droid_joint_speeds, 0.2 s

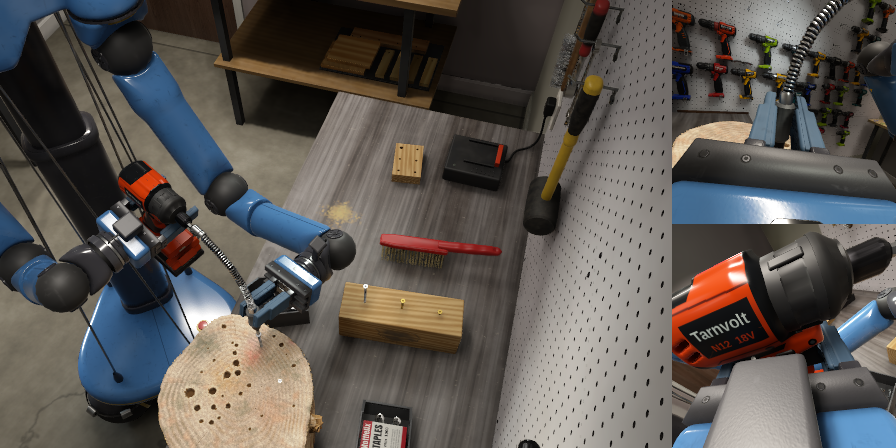R joints -26 39 95 90 -89 -25, 445 206 442, -42 91 1, 85 40 -35, 67. L joints 27 31 78 105 -86 109, 646 259 338, 41 -87 27, -90 -43 0, 21. Torso joints 738. Base. Camera 1134 203 1214, -55 24 -80, 42 91 -2

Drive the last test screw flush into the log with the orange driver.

[0.00, -0.01, -0.01, 0.00, 0.00, -0.02, 0.39, -0.01, 0.01, -0.05, 0.00, 0.00, -0.04, 1.00, 0.000, 0.000, 0.000, 0.00]
